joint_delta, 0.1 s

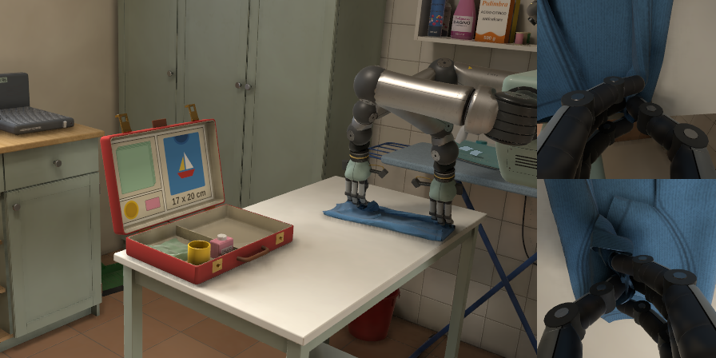R joints 99 -10 -122 65 -74 18 67, 568 9 48, 1 -20 -98, -11 97 -20, 1, tips 0 -9 145, 23 -3 144, 0 9 149, -23 -5 144. L joints 98 10 -116 128 -50 -16 -62, 310 -56 39, 1 -30 -95, 11 -95 30, 0, tips 0 9 145, 23 6 144, 0 -8 148, -23 1 144. Torso joints 686. Base. Camera -353 1699 662, 58 -76 -28, -78 -62 6

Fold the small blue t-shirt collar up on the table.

R495492495492499500497499t500514493i500500499m500485494r500499500 L496504496502504494493501t500486493i500500500m500512495r500500500 B500500500
